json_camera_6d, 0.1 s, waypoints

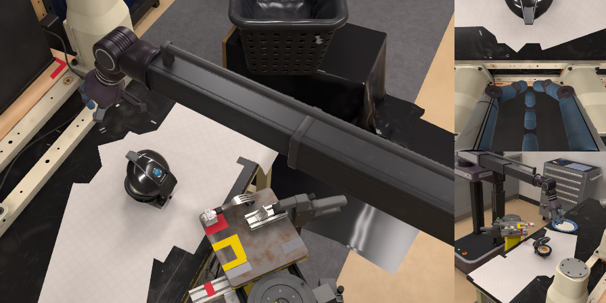R -304 -101 1168, -38 39 84, -79 34 -51, 13, tips 0 -15 147, 12 7 146, -13 7 147. Camera 1176, -3 -60 -80
{"arm": {"position": [-0.304, -0.101, 1.168], "rotation": [0.486, 0.857, -0.175, -0.789, 0.343, -0.510], "gripper": 0.013, "thumb": [0.000, -0.015, 0.147], "index": [0.012, 0.007, 0.146], "middle": [-0.013, 0.007, 0.147]}}

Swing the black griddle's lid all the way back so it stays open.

{"arm": {"position": [-0.304, -0.084, 1.190], "rotation": [0.479, 0.862, -0.164, -0.786, 0.338, -0.518], "gripper": 0.013, "thumb": [0.000, -0.015, 0.147], "index": [0.012, 0.007, 0.146], "middle": [-0.013, 0.007, 0.146]}}
